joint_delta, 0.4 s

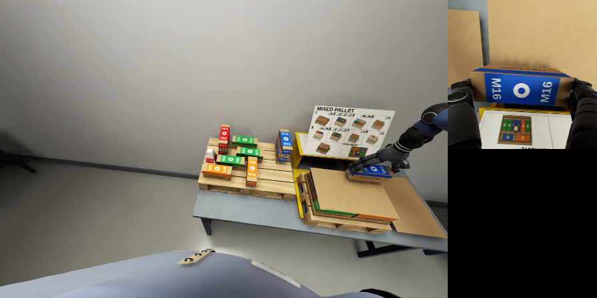R joints 101 64 -125 84 -65 6 16, 732 -670 281, 0 0 -100, -7 100 0, 152, tips 0 -101 171, 15 97 174, -15 96 174. Torso joints 903. Base. Camera 132 5 995, 63 13 -76, 20 -98 -1

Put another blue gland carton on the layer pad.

R478496503492519496499500t500514506i500487505m500487505 B500500500
